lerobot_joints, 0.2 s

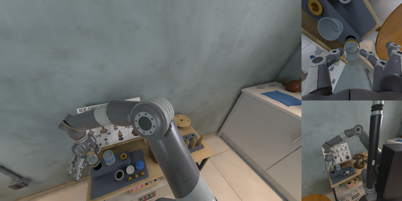R joints -40 37 37 88 -42 73 -98, 300 550 172, -3 2 -100, -93 36 3, 46, tips 0 -36 176, 30 105 171, 0 34 178, -30 105 171. Torso joints 645. Base. Camera 27 167 810, 81 9 -58, 12 -99 0
{"j1.pos": -40.0, "j2.pos": 37.3, "j3.pos": 36.7, "j4.pos": 88.4, "j5.pos": -42.2, "j6.pos": 72.6, "j7.pos": -97.7, "grip.pos": 30, "thumb_x.pos": 0.0, "thumb_y.pos": -35.9, "thumb_z.pos": 175.7, "index_x.pos": 30.3, "index_y.pos": 104.6, "index_z.pos": 171.3, "middle_x.pos": 0.0, "middle_y.pos": 33.5, "middle_z.pos": 178.2, "ring_x.pos": -30.3, "ring_y.pos": 105.2, "ring_z.pos": 171.4, "t1.pos": 644.7, "forward.pos": 0.0, "left.pos": 0.0, "turn_left.pos": 0.0}

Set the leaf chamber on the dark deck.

{"j1.pos": -39.7, "j2.pos": 33.8, "j3.pos": 36.9, "j4.pos": 85.9, "j5.pos": -41.7, "j6.pos": 79.1, "j7.pos": -98.2, "grip.pos": 21, "thumb_x.pos": 0.0, "thumb_y.pos": -22.9, "thumb_z.pos": 173.0, "index_x.pos": 30.3, "index_y.pos": 97.1, "index_z.pos": 175.3, "middle_x.pos": 0.0, "middle_y.pos": 14.1, "middle_z.pos": 173.2, "ring_x.pos": -30.3, "ring_y.pos": 99.3, "ring_z.pos": 174.3, "t1.pos": 644.8, "forward.pos": -0.1, "left.pos": 0.0, "turn_left.pos": 0.0}
